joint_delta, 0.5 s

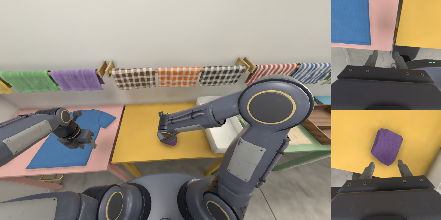R joints -35 29 5 124 -49 43 54, 357 -42 102, 26 -8 -96, 38 -91 18, 67. L joints -1 -7 -21 120 -25 61 -8, 290 360 172, -1 0 -100, 0 -100 0, 48. Torso joints 480. Base. Head -3 49. Camera 50 -3 691, 66 -3 -75, -5 -100 0

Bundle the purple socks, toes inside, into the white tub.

R534497484464568481559506 B500500500 E499500
